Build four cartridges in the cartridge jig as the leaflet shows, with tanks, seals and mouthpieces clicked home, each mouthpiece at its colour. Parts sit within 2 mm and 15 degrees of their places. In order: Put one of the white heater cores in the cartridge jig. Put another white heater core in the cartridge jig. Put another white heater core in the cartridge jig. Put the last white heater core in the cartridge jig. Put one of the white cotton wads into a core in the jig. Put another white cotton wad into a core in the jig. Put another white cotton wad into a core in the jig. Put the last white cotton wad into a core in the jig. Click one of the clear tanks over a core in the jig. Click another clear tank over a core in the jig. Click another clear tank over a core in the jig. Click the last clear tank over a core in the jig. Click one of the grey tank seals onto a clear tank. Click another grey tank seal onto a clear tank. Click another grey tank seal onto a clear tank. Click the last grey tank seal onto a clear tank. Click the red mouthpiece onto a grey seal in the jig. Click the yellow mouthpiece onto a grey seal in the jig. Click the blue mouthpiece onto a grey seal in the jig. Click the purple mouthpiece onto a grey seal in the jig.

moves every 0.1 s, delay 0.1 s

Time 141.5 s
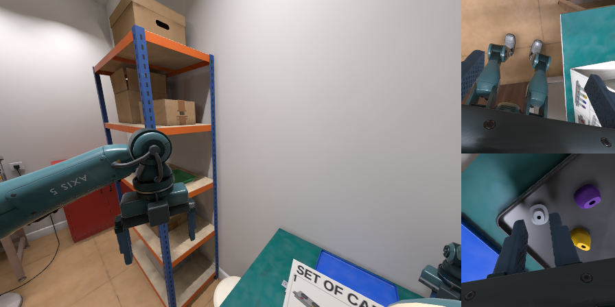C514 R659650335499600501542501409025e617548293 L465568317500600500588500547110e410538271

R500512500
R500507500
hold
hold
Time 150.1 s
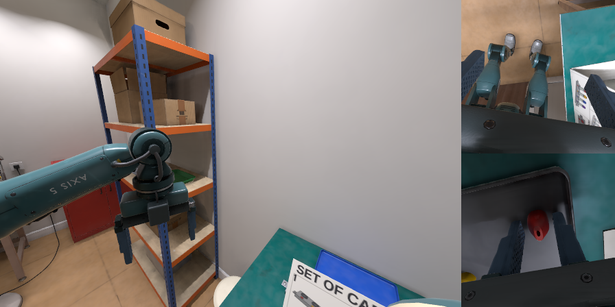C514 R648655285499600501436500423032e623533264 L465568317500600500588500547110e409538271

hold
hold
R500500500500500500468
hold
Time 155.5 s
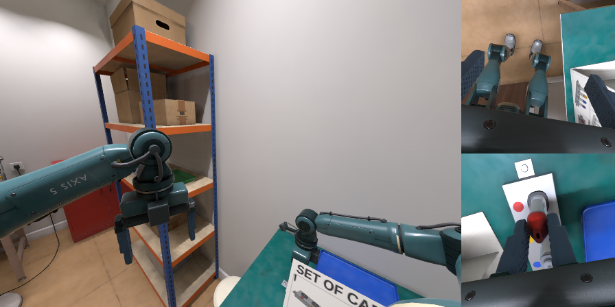C514 R561637356500600500565501576021e610560304 L465568317500600500588500547110e410538271

R500497500
hold
hold
hold
R499502500
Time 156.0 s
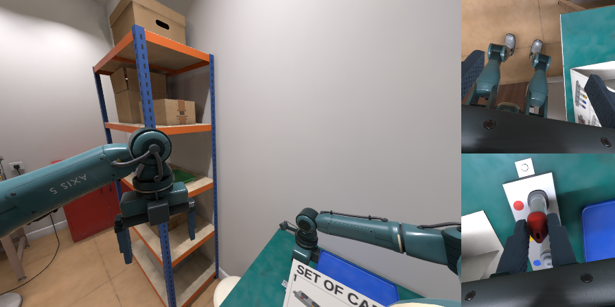C514 R561636356500600499565501576021e610559303 L465568317500600500588500547110e410538271

R499503500
R500503500
hold
hold
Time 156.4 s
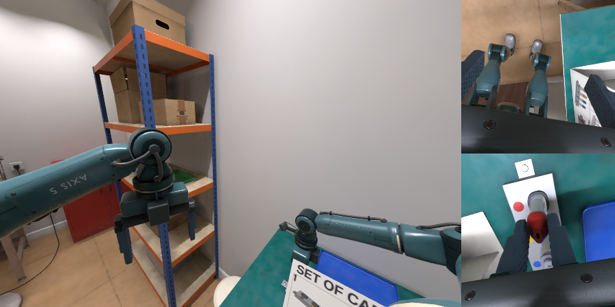C514 R561637356500600499565501576021e610560303 L465568317500600500588500547110e410538271

R500500500500500500514
R500500500500500500509
hold
hold
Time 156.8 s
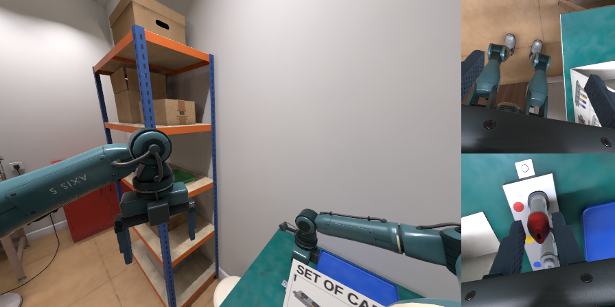C514 R561637356500600499565501576030e610560303 L465568317500600500588500547110e410538271

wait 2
R506484498500504500500
R514470494500509500503
R528475488500513500500
R542490482500515500500
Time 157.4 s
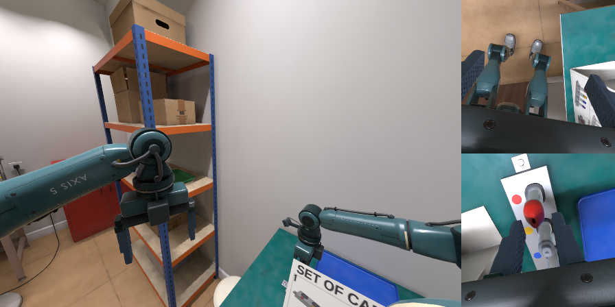C514 R564630355500600500570500572030e612555301 L465568317500600500588500547110e410538271

R548501481500516500500e515468471
R549506480500517500500
R549508480500517501500
R550509479500516500500
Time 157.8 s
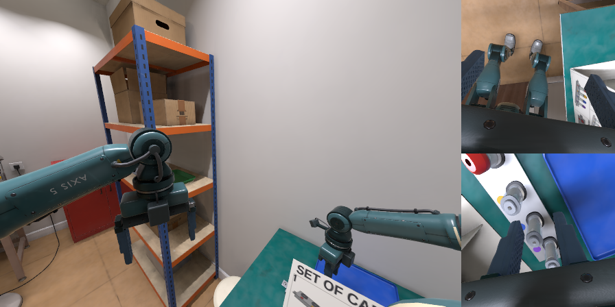C514 R584629347500600500585500553033e618542289 L465568317500600500588500547110e409538271

R550509480500516500500
R549509480500517500500
R549509480500517500500
R549509480500516500500
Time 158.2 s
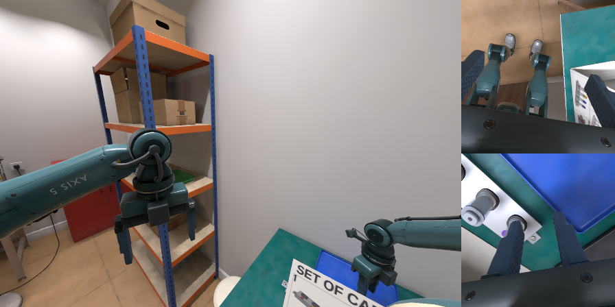C514 R606634339499600500596501529033e620532280 L465568317500600500588500547110e410538271

R549508480500516500500
R549508480500517500500
R548509480500517500500
R548509480500516500500
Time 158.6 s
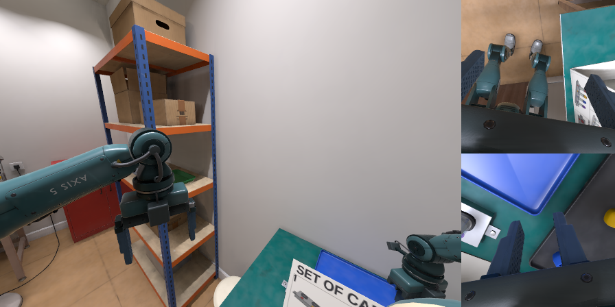C514 R628637330499600501600501503033e621530276 L465568317500600500588500547110e410538271

R547511481500516500500
R543514483500515500500
R532518487500512499500
R520519492500509499500
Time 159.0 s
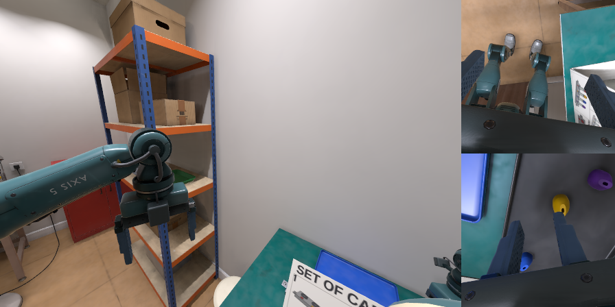C514 R649643322498600501598502479033e622535275 L465568317500600500588500547110e410538271

R509512497500505500500
hold
R500500499
hold
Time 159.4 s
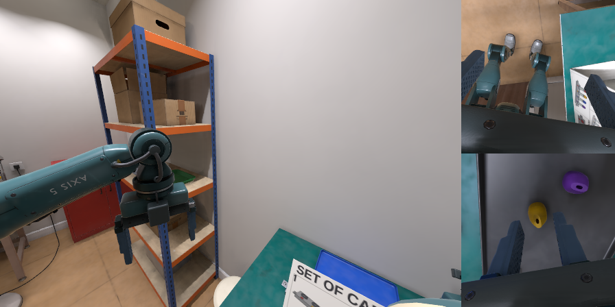C514 R654648320499600501596502470033e622539277 L465568317500600500588500547110e409538271

R500502500
R499510500
R498518500
R498519501
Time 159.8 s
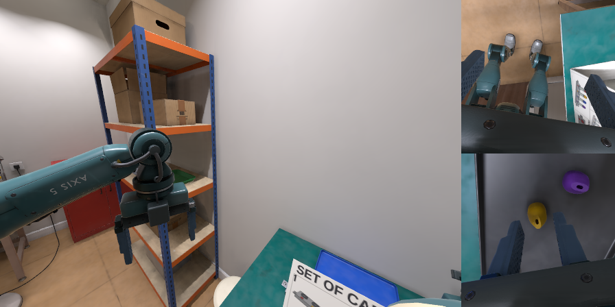C514 R654650319499600501596501471033e622540278 L465568317500600500588500547110e410538271

R499515501
R500508500
hold
hold
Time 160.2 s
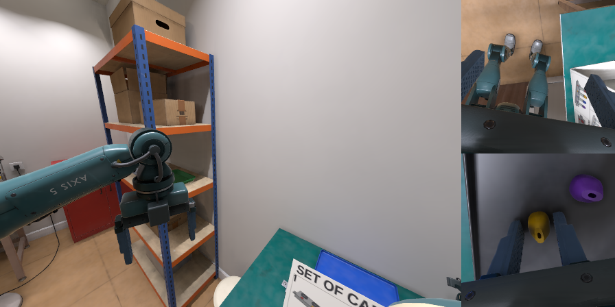C514 R654656319499600501596501470033e621545281 L465568317500600500588500547110e410538271

hold
R500500500500500500467
hold
hold
hold
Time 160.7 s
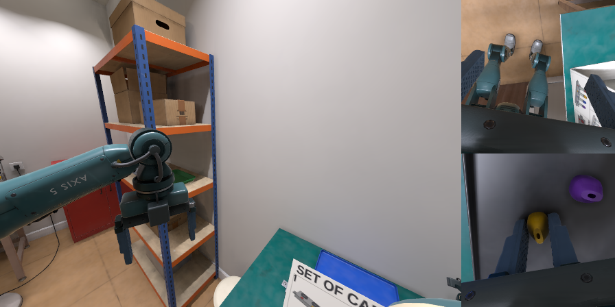C514 R654656319499600501596501471022e621545281 L465568317500600500588500547110e410538271

hold
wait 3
R494486502499497500500
R487473504500493500500
R476473507500488500500
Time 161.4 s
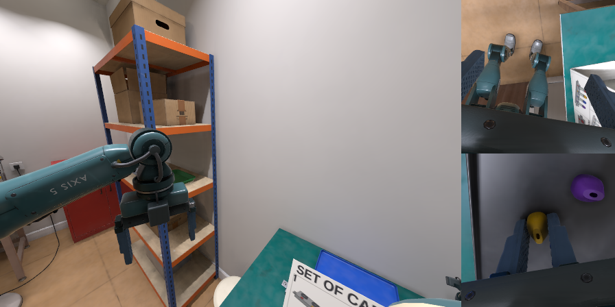C514 R652654320499600501596501472021e622543280 L465568317499600500588500547110e409538271

R465480512500484500500
R460485515500483500500
R459487515500483500500
R458489515500483501500
